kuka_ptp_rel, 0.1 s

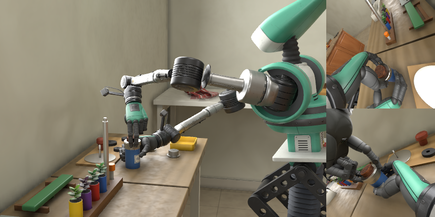R joints 77 -3 -100 56 -130 -7 -72, 538 297 908, -24 94 -25, 97 25 0, 47, tips 15 15 124, 22 76 125, 4 77 125, -12 77 122, -27 73 109. L joints 114 33 -118 70 98 -112 158, 537 300 958, -1 -2 -100, 61 -79 1, 55, tips 15 -11 124, 24 -81 125, 6 -81 126, -10 -43 55, -22 -42 50. Torso joints 238. Base. Camera -210 1548 1364, 44 -88 -19, -89 -45 0

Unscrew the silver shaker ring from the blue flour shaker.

R: GRIP(32.4)
L: PTP_REL {A1 0.08, A2 -0.14, A3 -0.18, A4 0.26, A5 -0.62, A6 0.07, A7 -0.92}
L: GRIP(56.9)
